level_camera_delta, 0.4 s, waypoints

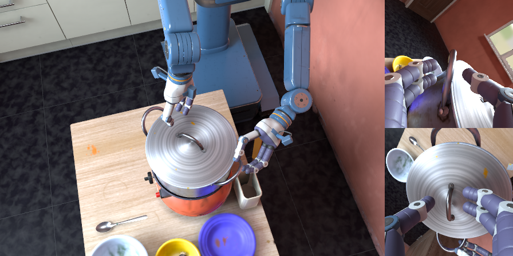R -70 894 480, -12 97 -19, 53 23 82, 37, tips 0 -28 145, 12 27 147, -12 27 147. L 112 981 373, -67 19 -72, -56 -76 33, 33, tips 0 27 145, 12 -23 146, -12 -24 147. Camera 1381, -3 90 44, 100 3 0

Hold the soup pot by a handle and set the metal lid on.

R466471561501500500501t500500500i500500500m500500500 L541484545499499500503t500500500i500497500m500498500
